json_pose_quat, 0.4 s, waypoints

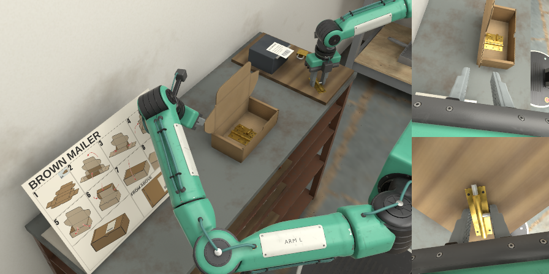R 513 -305 848, -1 -1 -100, -59 -81 1, 31. L 641 249 1018, 0 -66 -75, -100 -1 1, 35. Base. Camera 84 925 1891, 41 -54 -74, -79 -61 0
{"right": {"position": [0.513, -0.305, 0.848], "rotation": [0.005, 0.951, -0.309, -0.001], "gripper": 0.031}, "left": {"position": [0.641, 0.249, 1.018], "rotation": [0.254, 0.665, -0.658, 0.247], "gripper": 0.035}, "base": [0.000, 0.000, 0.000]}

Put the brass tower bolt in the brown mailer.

{"right": {"position": [0.514, -0.305, 0.869], "rotation": [0.004, 0.953, -0.304, -0.002], "gripper": 0.000}}
